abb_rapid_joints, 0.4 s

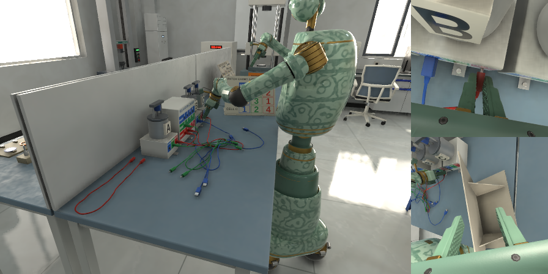R joints -15 68 51 106 -111 121 141, 352 -458 314, 35 55 -75, 26 -83 -49, 50. L joints 61 9 -73 78 63 -98 95, 551 14 53, 42 0 -91, 0 -100 0, 11. Torso joints 385. Base. Camera 148 1287 499, 27 -87 -40, -95 -30 1
T_ROB_R: MoveAbsJ [-14.8,67.9,51.3,106.4,-111.1,120.7,141.0], vmax, fine, tool0;
T_ROB_R: g_MoveTo 50.2;
T_ROB_L: MoveAbsJ [60.9,8.9,-73.4,78.3,62.6,-97.8,95.0], vmax, fine, tool0;
T_ROB_L: g_MoveTo 11.3;
Set_torso [385.1];
Set_base [0.0,0.0,0.0];

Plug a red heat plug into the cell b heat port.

T_ROB_R: MoveAbsJ [-14.6,68.1,50.8,106.1,-110.9,120.3,141.1], vmax, fine, tool0;
T_ROB_L: MoveAbsJ [61.7,7.7,-73.0,74.7,62.0,-95.4,92.4], vmax, fine, tool0;
T_ROB_L: g_MoveTo 0.0;
Set_base [0.1,-0.1,0.0];
